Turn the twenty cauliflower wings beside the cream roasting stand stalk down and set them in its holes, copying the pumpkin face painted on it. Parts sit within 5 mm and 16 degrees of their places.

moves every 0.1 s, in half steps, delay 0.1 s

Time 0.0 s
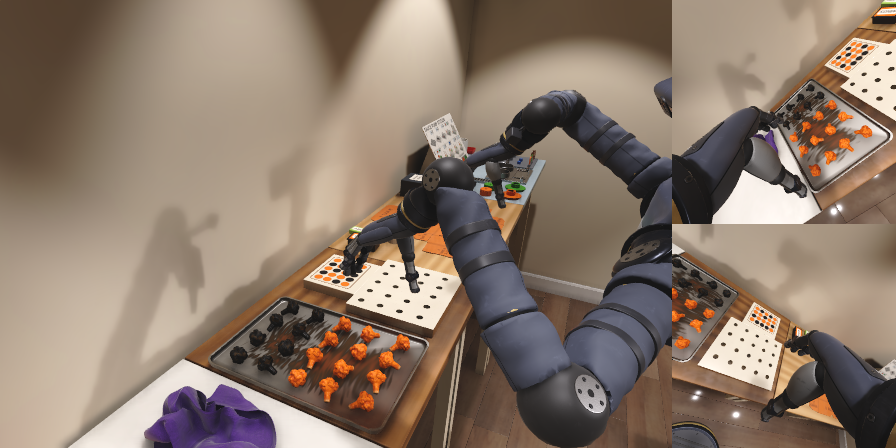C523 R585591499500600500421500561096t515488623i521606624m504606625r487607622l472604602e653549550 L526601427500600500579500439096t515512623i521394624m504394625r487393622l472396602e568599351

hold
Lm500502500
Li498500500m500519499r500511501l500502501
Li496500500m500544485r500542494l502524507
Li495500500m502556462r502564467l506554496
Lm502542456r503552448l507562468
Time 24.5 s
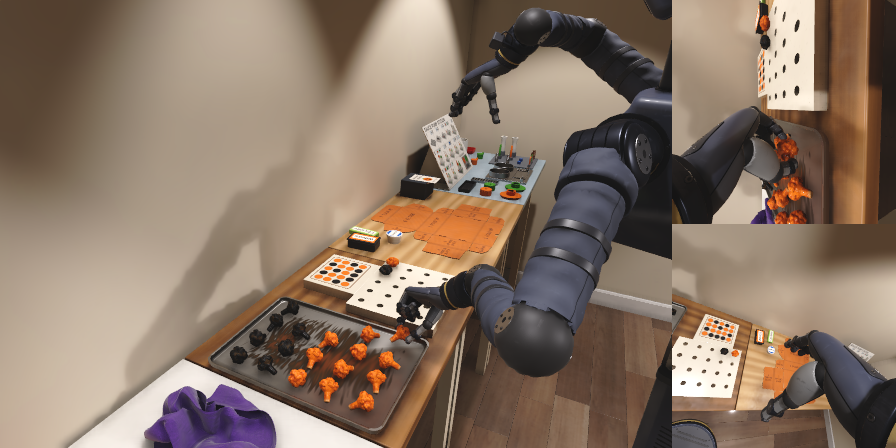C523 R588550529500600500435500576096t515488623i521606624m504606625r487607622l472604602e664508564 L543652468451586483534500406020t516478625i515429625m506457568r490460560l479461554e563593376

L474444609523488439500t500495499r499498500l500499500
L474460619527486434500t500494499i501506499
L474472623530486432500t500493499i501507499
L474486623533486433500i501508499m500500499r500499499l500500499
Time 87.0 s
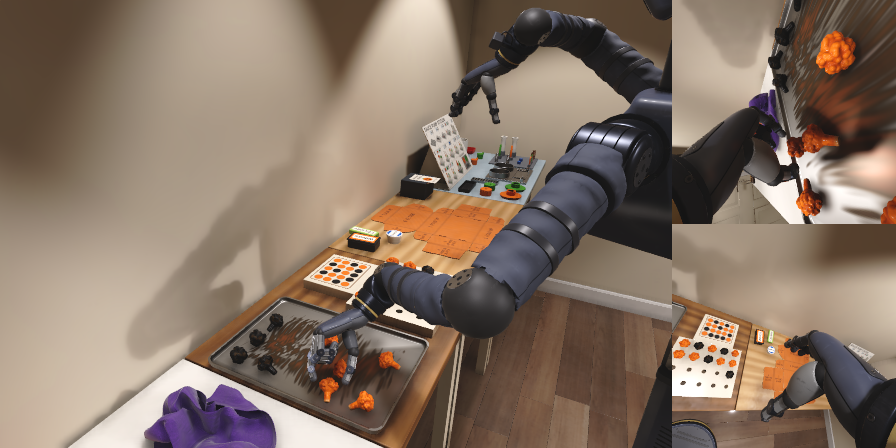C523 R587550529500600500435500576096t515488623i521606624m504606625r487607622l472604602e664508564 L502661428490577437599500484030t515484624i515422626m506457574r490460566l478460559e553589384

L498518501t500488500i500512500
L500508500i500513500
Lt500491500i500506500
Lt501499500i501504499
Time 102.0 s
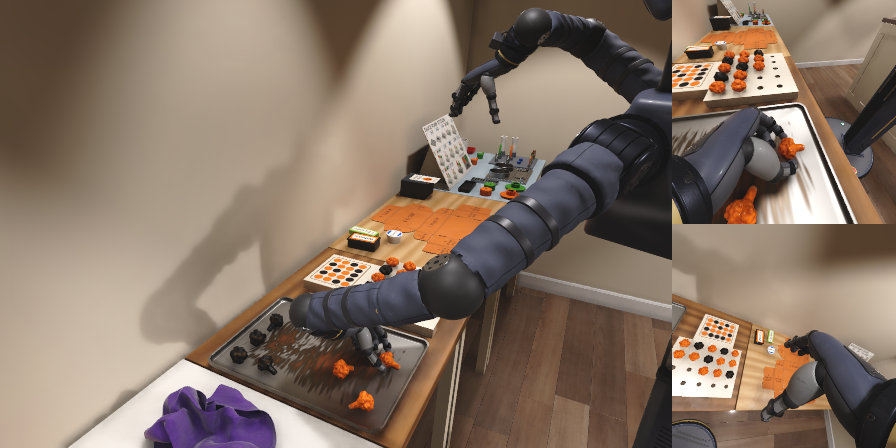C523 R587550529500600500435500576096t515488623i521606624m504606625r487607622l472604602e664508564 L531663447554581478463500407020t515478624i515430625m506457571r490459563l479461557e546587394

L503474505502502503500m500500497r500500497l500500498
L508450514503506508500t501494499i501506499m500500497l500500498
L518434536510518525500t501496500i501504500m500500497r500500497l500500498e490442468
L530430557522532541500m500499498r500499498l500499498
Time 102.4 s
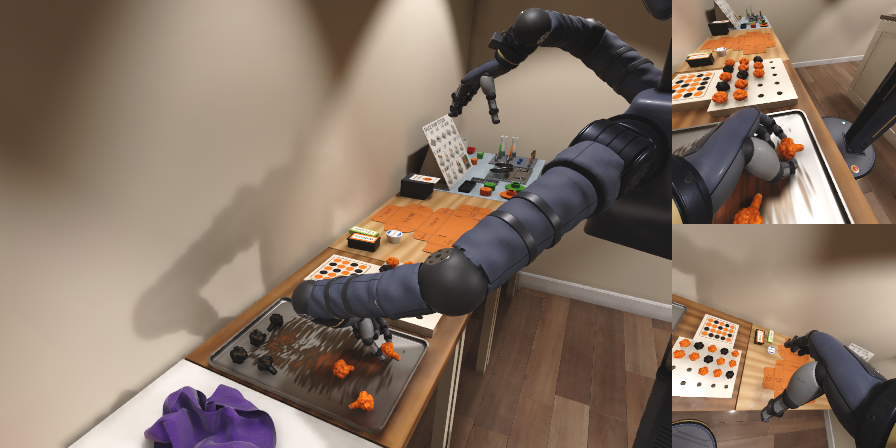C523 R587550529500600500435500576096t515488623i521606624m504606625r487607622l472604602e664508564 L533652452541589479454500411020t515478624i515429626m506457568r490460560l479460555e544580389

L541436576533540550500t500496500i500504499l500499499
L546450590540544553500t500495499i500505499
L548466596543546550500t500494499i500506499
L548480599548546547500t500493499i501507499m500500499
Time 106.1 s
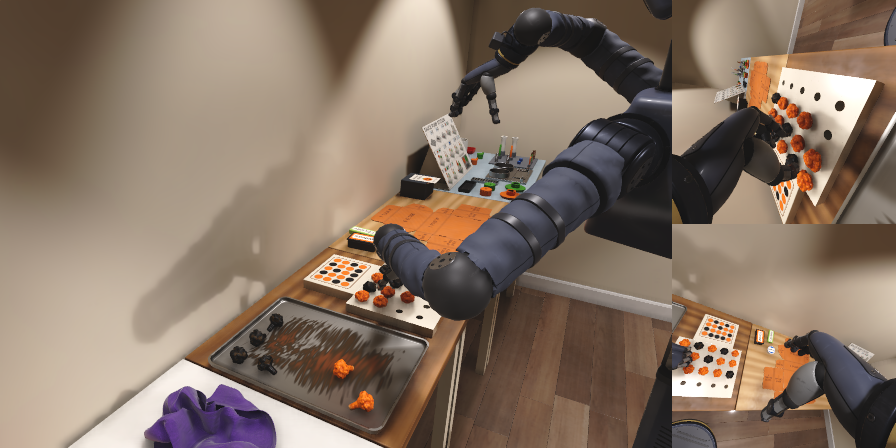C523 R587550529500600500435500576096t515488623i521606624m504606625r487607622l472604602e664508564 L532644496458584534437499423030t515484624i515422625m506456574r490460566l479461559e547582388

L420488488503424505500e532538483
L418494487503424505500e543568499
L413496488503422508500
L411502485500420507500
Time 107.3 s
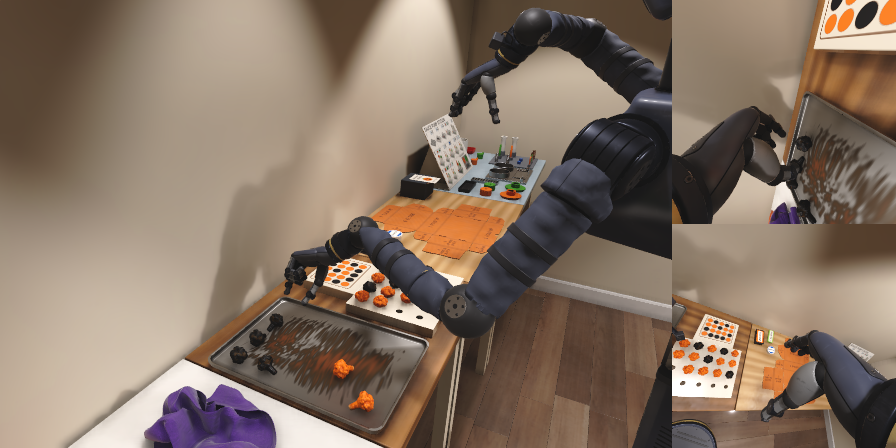C523 R587550529500600500435500576096t515488623i521606624m504606625r487607622l472604602e664508564 L476650484458577452575500434030t515484624i515422625m506456574r490460566l479461559e561615424

L457532491500492500500
L478526493
L492516499
L500510500
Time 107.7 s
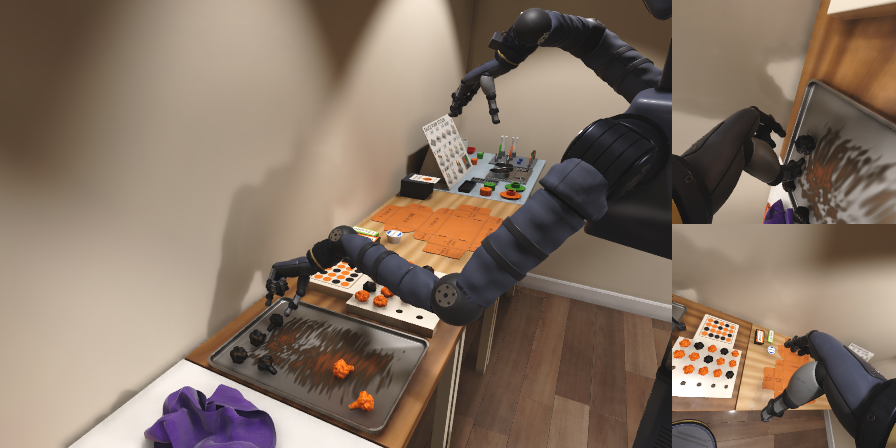C523 R587550529500600500435500576096t515488623i521606624m504606625r487607622l472604602e664508564 L471654483459577452576500436030t515484624i515422625m506456574r490460566l479461559e559614428

L501504502
hold
hold
L500516500498498501500
L500532503
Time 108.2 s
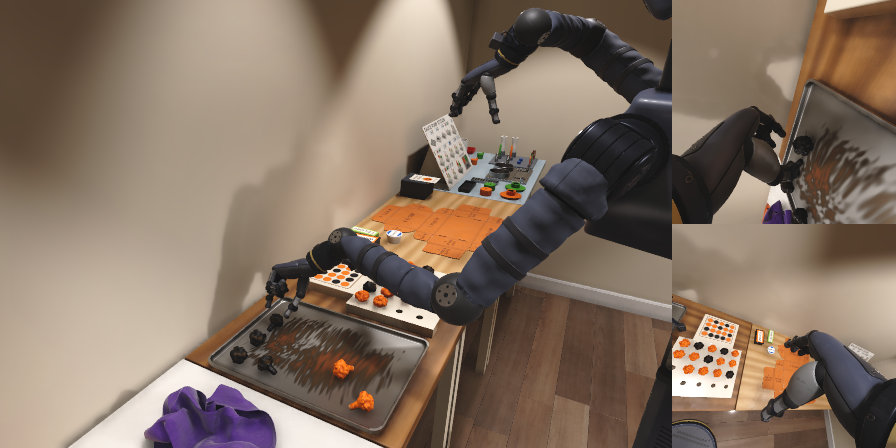C523 R587550529500600500435500576096t515488623i521606624m504606625r487607622l472604602e664508564 L471656483459577451577500436030t515484624i515422625m506456574r490460566l479461559e560614429

L500536503499498498500
L498528501t500496500i500504500
L500518500t500488500i500512500
L500508500i500512500
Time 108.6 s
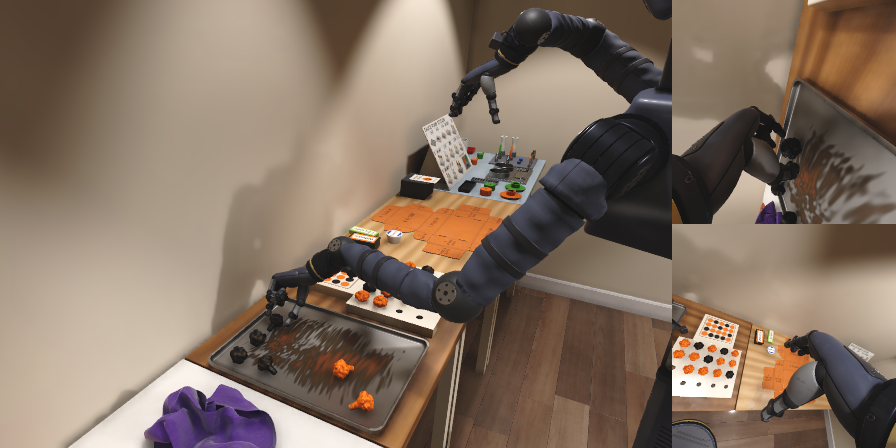C523 R587550529500600500435500576096t515488623i521606624m504606625r487607622l472604602e664508564 L471662483460577450577499437027t515483624i515424625m506456574r490460566l479461559e560615431

Lt500499500i500502500
L502502499t501497499i501504499m500500499r500500499l500500499
Lt501494498i501507498m500500497r500500497l500500497
Ll501500497
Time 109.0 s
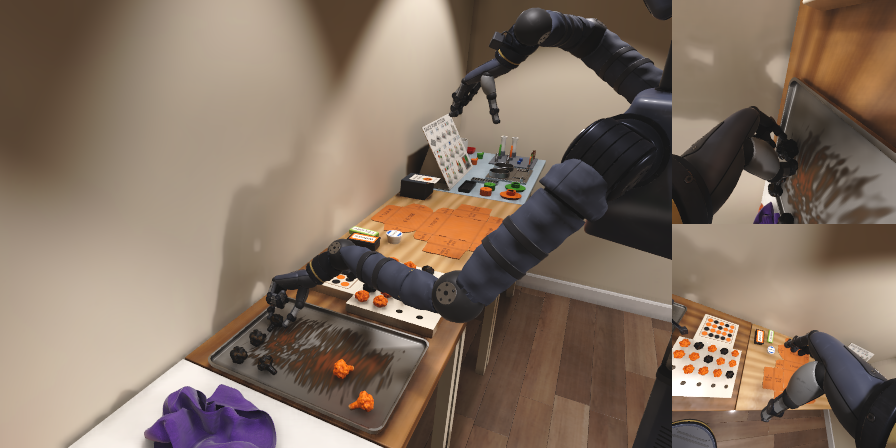C523 R587550529500600500435500576096t515488623i521606624m504606625r487607622l472604602e664508564 L471663483460577450577500437021t515478624i515429626m506456573r490460565l479461559e561615431

L500496500t501491498i501509498m500500497r500500497
L506476501m500500497r500500497l501499498
L517454500503502498500t500491499m500500497l500500498
L540440501515510487500m500500497r500500497l500500498
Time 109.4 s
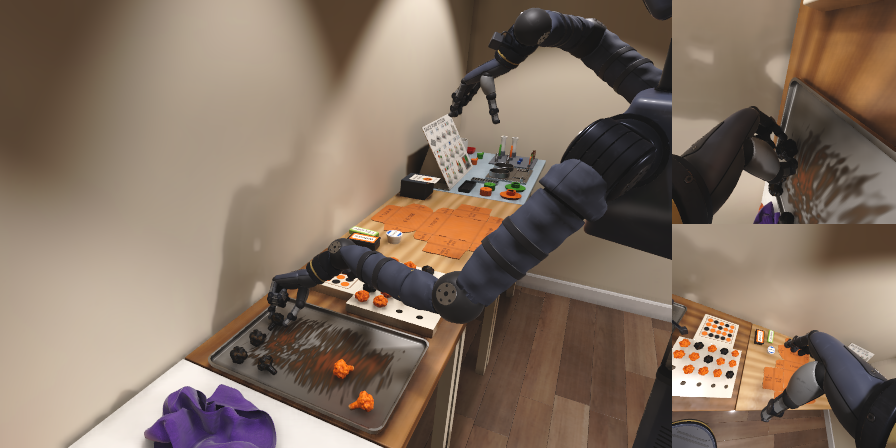C523 R587550529500600500435500576096t515488623i521606624m504606625r487607622l472604602e664508564 L473658483460578451577500436019t515477624i515430625m506456569r490460561l479460555e561615429

L565434498527518476500t500492499m500500497r500499497l500500498e505500428
L588438499535524466500e509498415
L603450501537530459500m500500497r500499497l500499498
L613464504538532454500
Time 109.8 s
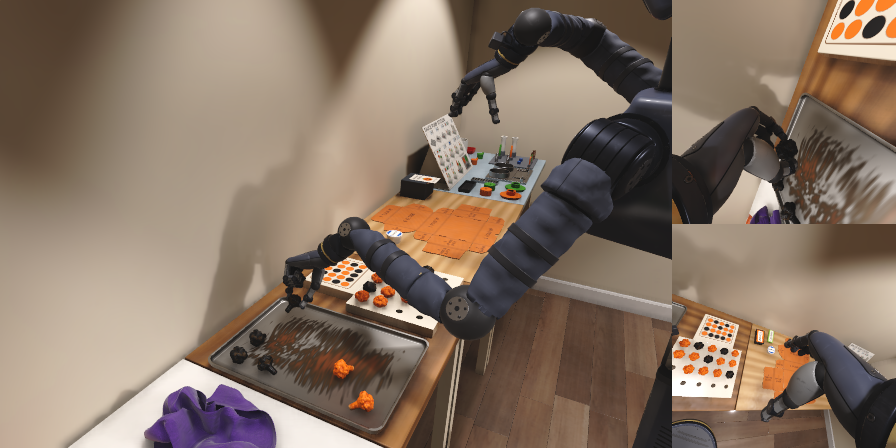C523 R587550529500600500435500576096t515488623i521606624m504606625r487607622l472604602e664508564 L488647485471592474567500426019t515477624i515430625m506456566r490459559l479460553e563615412

L614474505536532450500
L614484505532532445500m500499498r500499499l500499499
L615494507530532445500
L615504507526532443500
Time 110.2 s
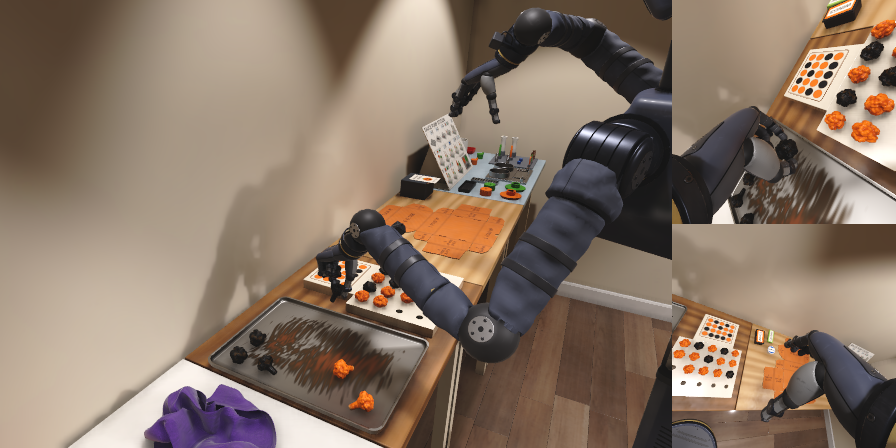C523 R587550529500600500435500576096t515488623i521606624m504606625r487607622l472604602e664508564 L513643487503600502547500412020t515477624i515430625m506455563r490459557l478459552e568615401

L611512508524532444500r499498499
L598520507518524456500
L582528508509514471500e537522501
L559530507504508485500
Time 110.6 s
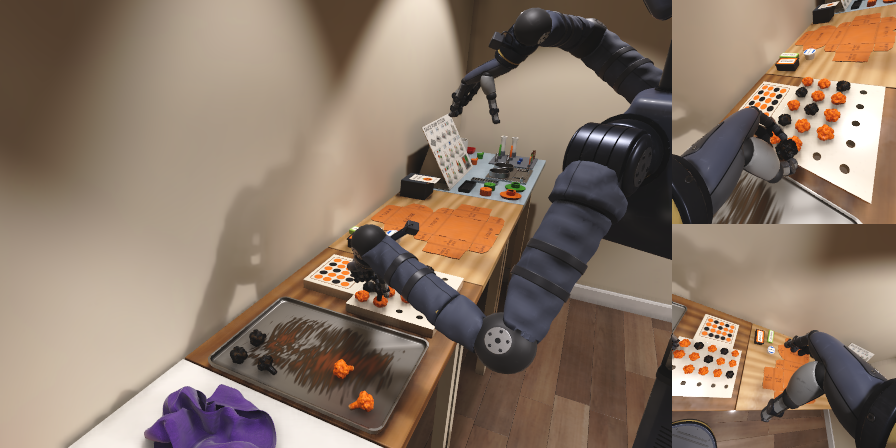C523 R587550529500600500435500576096t515488623i521606624m504606625r487607622l472604602e664508564 L537646489538592512529500404020t515477624i515430625m506455563r490457556l478458551e574618400

L537530503
L517522500
L507514500
L500506500
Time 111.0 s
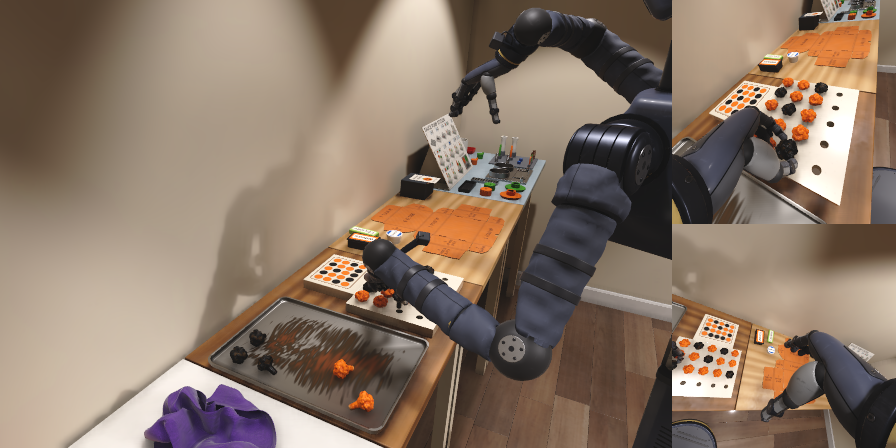C523 R587550529500600500435500576096t515488623i521606624m504606625r487607622l472604602e664508564 L544651489542590512527500404020t515477624i515430625m506455563r490457556l478458551e578620399

hold
hold
hold
L501508502
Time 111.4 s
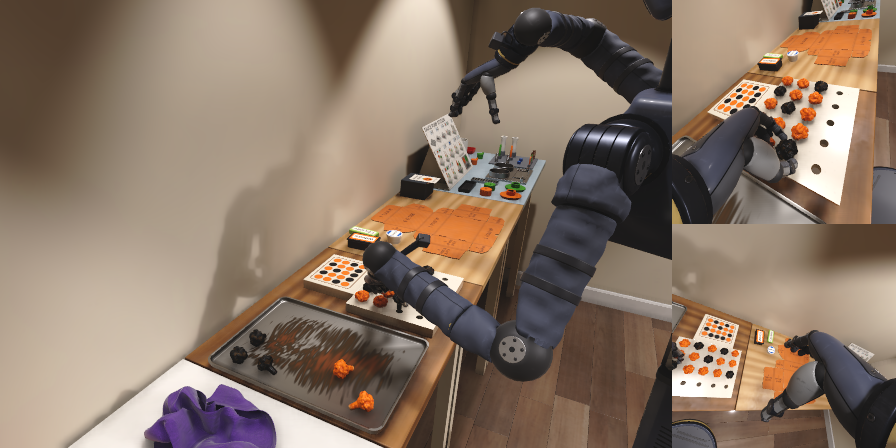C523 R587550529500600500435500576096t515488623i521606624m504606625r487607622l472604602e664508564 L544651489542590512527500404020t515477624i515430625m506455563r490457556l478458551e578620400

L501516502
L500520500
L500518500
L500516500
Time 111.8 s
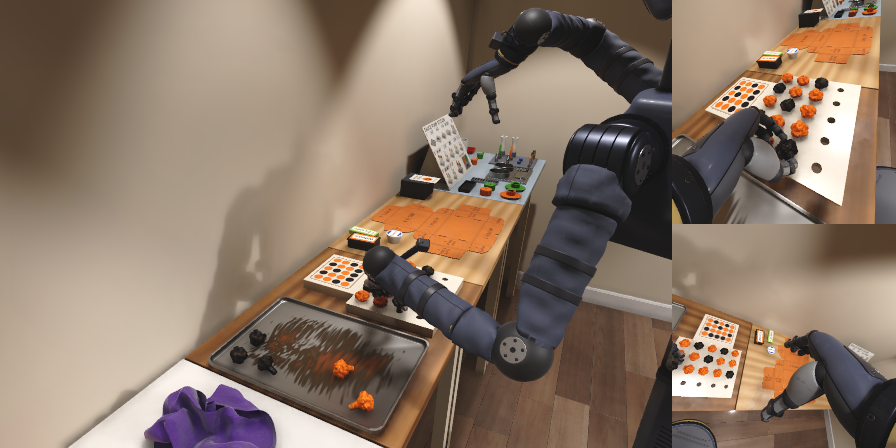C523 R587550529500600500435500576096t515488623i521606624m504606625r487607622l472604602e664508564 L544656490542590512527500404020t515477624i515430625m506455563r490457556l478458551e579620400

L500514500t501494499i500506499
L500512500t500498500i500502500
L500508500t500501500i500499500
Lt500502500i501498500
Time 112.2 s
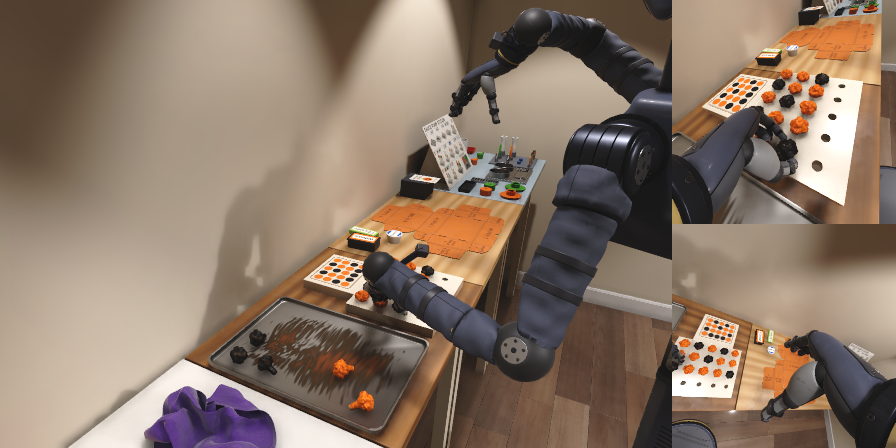C523 R587550529500600500435500576096t515488623i521606624m504606625r487607622l472604602e664508564 L544658490542590512527500404021t515478624i515429625m506455563r490457556l478458551e579621400

Lt500503500i500497500
Lt500504500i500496500
Lt500505500i500495500m500501505r500502504l500501502
Li500496500m500501506r500501503l501502505
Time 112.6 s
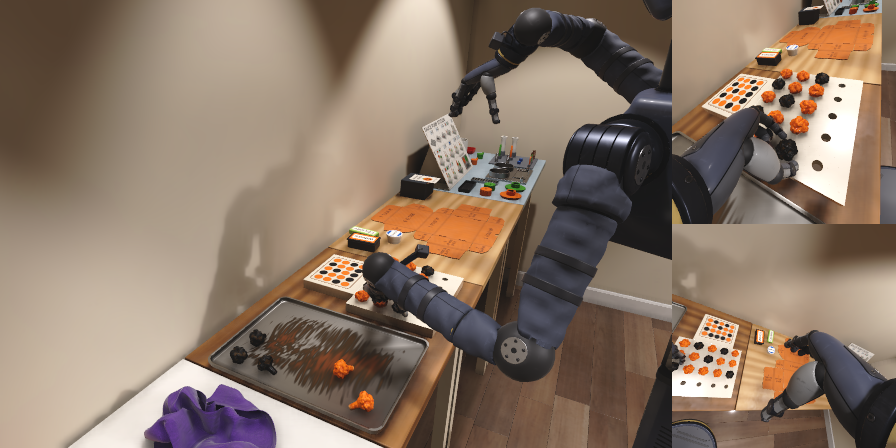C523 R587550529500600500435500576096t515488623i521606624m504606625r487607622l472604602e664508564 L544658490542590512527500404028t515483624i515424625m506456565r490458558l478459552e579621400

Lm500500506r500502507l500501504
L498492497m500500506r500500504
L493472490500498500500m500500505r500500504l501501503
L482458474500494497500m500501504r500500502
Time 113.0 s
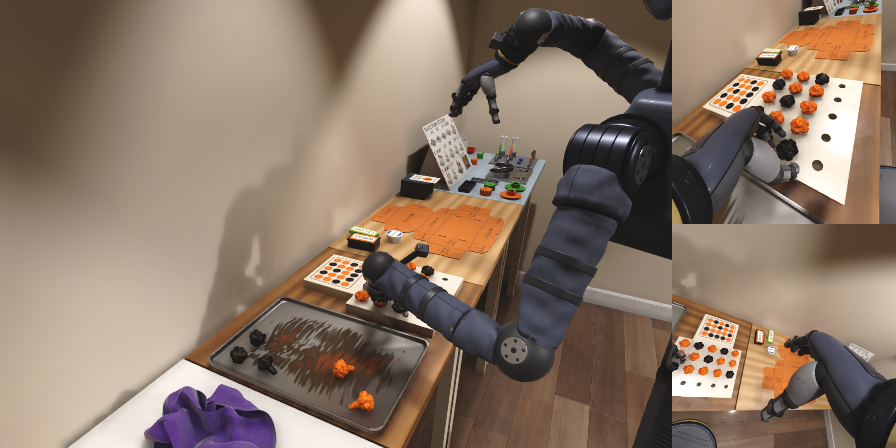C523 R587550529500600500435500576096t515488623i521606624m504606625r487607622l472604602e664508564 L543655489542590512527500404030t515484624i515422625m506456572r490459563l478460556e579620399

L463458448501490494500r500500502l501501503
L448466426501484492500m500500501r500500502
L438478412503480490500e504482460
L432490404503478490500r500501501l500500501e507484465
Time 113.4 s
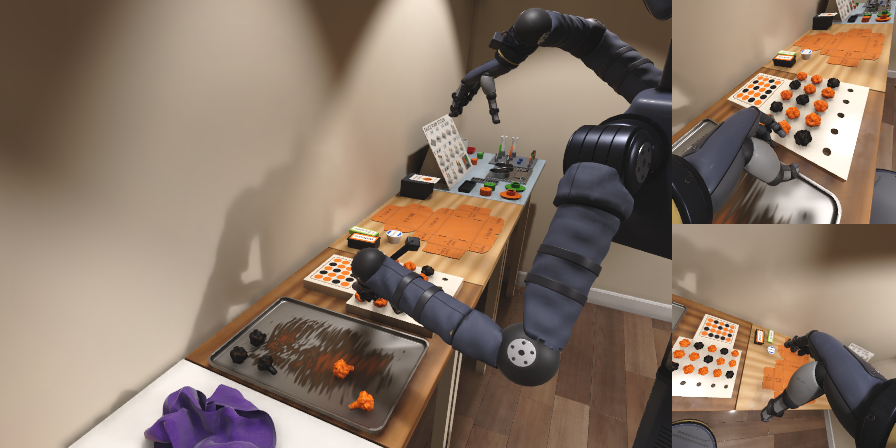C523 R587550529500600500435500576096t515488623i521606624m504606625r487607622l472604602e664508564 L533648475545587518538500408030t515484624i515422625m506456574r490459565l479461559e578616391

L431500402505478489500
L432506404505478489500
L430512405504478492500
L434516410504480492500
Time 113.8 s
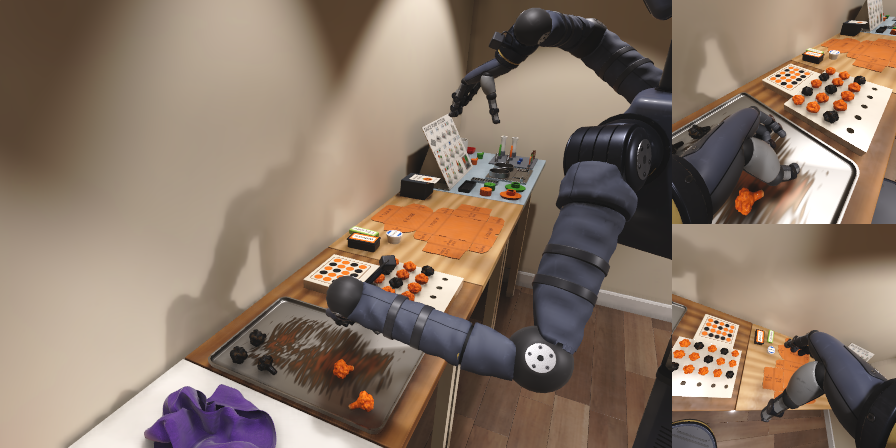C523 R587550529500600500435500576096t515488623i521606624m504606625r487607622l472604602e664508564 L518648454547583530553500415030t515484624i515422625m506456574r490460566l478461559e578613386

L445520422503486493500
L457520440500492497500
L468520459500496500500
L482518474
